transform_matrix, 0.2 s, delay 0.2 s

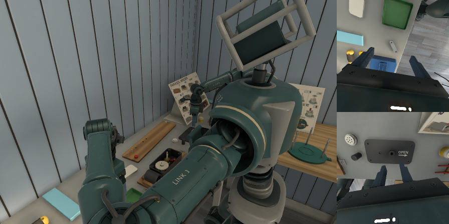R 370 -327 934, 0 0 -100, 27 -96 0, 36. L 327 366 1028, 0 0 -100, -100 -1 0, 99. Base. Camera -48 632 1494, 48 -76 -43, -84 -54 1
right matrix: 0.963 0.270 -0.003 0.370 0.270 -0.963 -0.002 -0.327 -0.004 0.001 -1.000 0.934; gripper: 0.036
left matrix: 0.005 -1.000 -0.004 0.327 -1.000 -0.005 -0.004 0.366 0.004 0.004 -1.000 1.028; gripper: 0.099
base: 0.000 0.000 0.000

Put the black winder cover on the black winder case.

right matrix: 0.962 0.271 -0.002 0.387 0.271 -0.963 -0.001 -0.321 -0.003 0.000 -1.000 0.885
